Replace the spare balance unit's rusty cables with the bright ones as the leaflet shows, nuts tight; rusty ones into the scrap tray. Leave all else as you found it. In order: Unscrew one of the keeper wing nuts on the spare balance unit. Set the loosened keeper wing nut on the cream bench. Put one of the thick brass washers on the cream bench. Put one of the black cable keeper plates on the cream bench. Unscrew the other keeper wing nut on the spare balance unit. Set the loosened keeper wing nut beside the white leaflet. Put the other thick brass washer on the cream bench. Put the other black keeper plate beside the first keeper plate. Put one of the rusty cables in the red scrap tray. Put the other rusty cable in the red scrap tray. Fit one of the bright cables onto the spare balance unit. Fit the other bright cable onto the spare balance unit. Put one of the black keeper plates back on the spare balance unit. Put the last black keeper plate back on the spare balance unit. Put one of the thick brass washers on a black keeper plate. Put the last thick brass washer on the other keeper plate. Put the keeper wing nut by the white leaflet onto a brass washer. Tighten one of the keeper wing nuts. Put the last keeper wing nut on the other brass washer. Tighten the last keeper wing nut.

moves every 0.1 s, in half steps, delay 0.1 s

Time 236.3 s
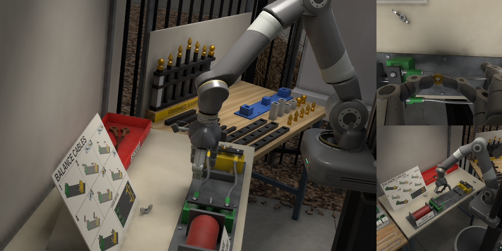C522 R537695647500600502516499599015t500477659i530595676m500516661r470595676e600558681

R531486399497498500500
R527490412
R523498429
R514510454497500500500
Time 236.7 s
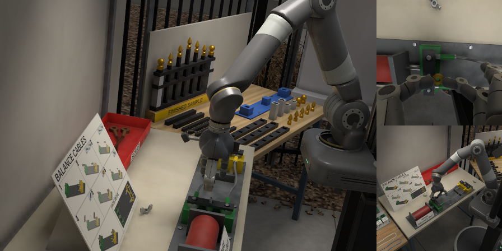C522 R544693626499600501515500599015t500477659i530595676m500516661r470595676e602557673

R506520478
R501520496
R500510500
hold
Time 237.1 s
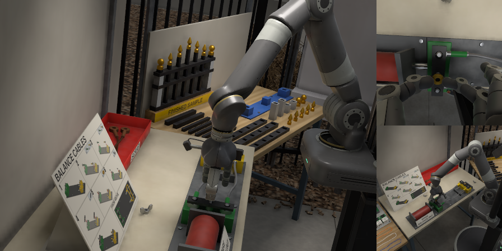C522 R546696621499600500516500599015t500477659i530595676m500516661r470595676e599559670

hold
hold
R501502501
R501504501
R500506500
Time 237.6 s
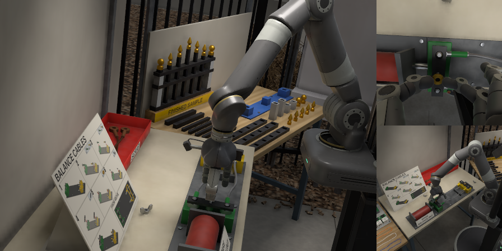C522 R546696621499600499515501599015t500477659i530595676m500516661r470595676e599559670

R500508500
R500508500
R501508501
R500510500
